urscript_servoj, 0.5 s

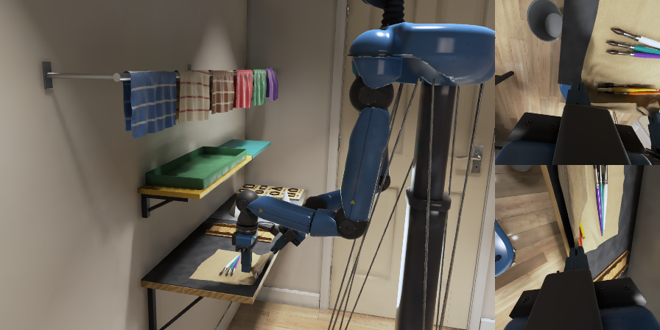R joints -48 -19 106 -32 -64 -32, 371 -47 817, 62 -1 -79, 79 -1 62, 2. L joints -9 -1 101 0 -100 8, 426 163 832, 0 0 -100, -2 -100 0, 2. Torso joints 738. Base. Camera 106 1441 1468, 24 -95 -22, -97 -25 2
servoj([-0.8444, -0.3358, 1.8511, -0.5535, -1.1121, -0.5598]) # right
rq_move(249) # right
servoj([-0.1515, -0.0178, 1.7584, 0.0008, -1.7393, 0.1348]) # left
rq_move(249) # left
set_torso([0.738])
set_base([0.000, 0.000, 0.0000])

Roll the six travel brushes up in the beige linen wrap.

servoj([-0.7783, -0.3051, 1.8623, -0.5030, -1.1230, -0.6534]) # right
rq_move(245) # right
servoj([-0.1516, -0.0169, 1.7575, -0.0004, -1.7398, 0.1323]) # left
rq_move(255) # left
set_base([0.000, 0.000, 0.0001])
